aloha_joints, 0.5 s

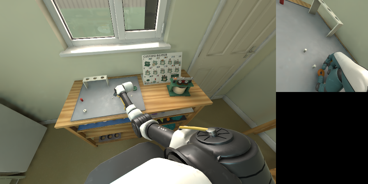R joints 35 -8 57 -1 -56 -10, 630 -135 862, 0 0 -100, 97 22 0, 10, tips 17 29 107, 18 63 108, 7 45 65, -10 42 58, -22 41 53. Torso joints 441. Base. Head -25 48. Camera 64 -36 1542, 60 -28 -74, -42 -91 0
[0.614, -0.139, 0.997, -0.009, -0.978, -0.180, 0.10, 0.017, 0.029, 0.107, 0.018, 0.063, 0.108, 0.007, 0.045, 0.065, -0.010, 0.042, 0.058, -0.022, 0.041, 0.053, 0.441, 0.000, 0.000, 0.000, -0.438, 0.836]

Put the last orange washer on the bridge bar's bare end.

[0.701, -0.155, 0.915, -0.033, -0.982, -0.151, 0.00, 0.018, 0.031, 0.105, 0.019, 0.059, 0.106, 0.007, 0.045, 0.065, -0.011, 0.042, 0.058, -0.021, 0.041, 0.052, 0.441, 0.000, 0.000, 0.000, -0.438, 0.836]
